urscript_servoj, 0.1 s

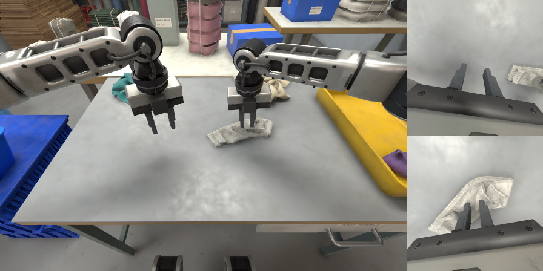R joints 85 24 -94 77 -97 90 -121, 511 -136 771, -2 -15 -99, -9 -99 15, 18. L joints 82 32 -79 101 -96 97 -89, 436 105 832, 0 0 -100, 39 -92 0, 36. Torso joints 287. Base. Head 0 49. Camera 118 0 1157, 66 0 -75, 0 -100 0
servoj([1.4856, 0.4149, -1.6483, 1.3476, -1.6958, 1.5731, -2.1115]) # right
rq_move(213) # right
servoj([1.4266, 0.5576, -1.3858, 1.7606, -1.6670, 1.6965, -1.5576]) # left
rq_move(171) # left
set_torso([0.287])
set_base([0.000, 0.000, 0.0000])
set_head([0.0001, 0.8499])

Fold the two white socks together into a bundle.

servoj([1.4698, 0.4305, -1.6159, 1.3632, -1.6750, 1.5219, -2.1621]) # right
rq_move(206) # right
set_base([0.000, 0.000, 0.0001])
set_head([-0.0012, 0.8528])
